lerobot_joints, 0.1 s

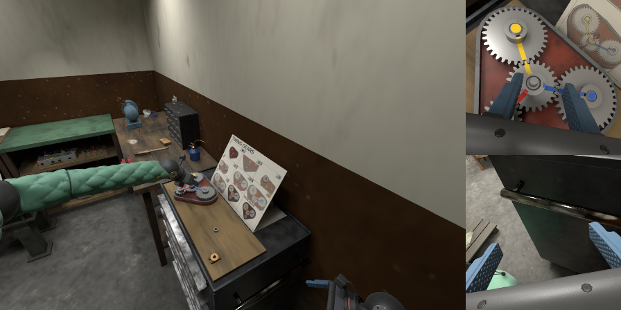R joints -17 28 -1 128 68 -67 128, 515 -202 9, 35 74 -57, 92 -40 4, 110. L joints 77 44 -96 82 -114 36 25, 995 263 90, 58 -27 -77, -41 -91 0, 50. Torso joints 904. Base. Camera 154 6 729, 87 5 -49, 6 -100 0
{"right_j1.pos": -17.1, "right_j2.pos": 28.2, "right_j3.pos": -1.5, "right_j4.pos": 127.7, "right_j5.pos": 67.6, "right_j6.pos": -66.5, "right_j7.pos": 127.6, "right_grip.pos": 100, "left_j1.pos": 77.4, "left_j2.pos": 44.3, "left_j3.pos": -96.3, "left_j4.pos": 82.3, "left_j5.pos": -113.8, "left_j6.pos": 35.9, "left_j7.pos": 25.4, "left_grip.pos": 46, "t1.pos": 903.8, "forward.pos": 0.0, "left.pos": 0.0, "turn_left.pos": 0.0}

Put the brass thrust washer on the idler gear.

{"right_j1.pos": -17.2, "right_j2.pos": 28.2, "right_j3.pos": -1.5, "right_j4.pos": 127.6, "right_j5.pos": 67.6, "right_j6.pos": -66.5, "right_j7.pos": 127.5, "right_grip.pos": 100, "left_j1.pos": 78.1, "left_j2.pos": 47.1, "left_j3.pos": -96.0, "left_j4.pos": 89.7, "left_j5.pos": -116.2, "left_j6.pos": 37.9, "left_j7.pos": 27.7, "left_grip.pos": 46, "t1.pos": 905.0, "forward.pos": 0.1, "left.pos": 0.0, "turn_left.pos": 0.0}
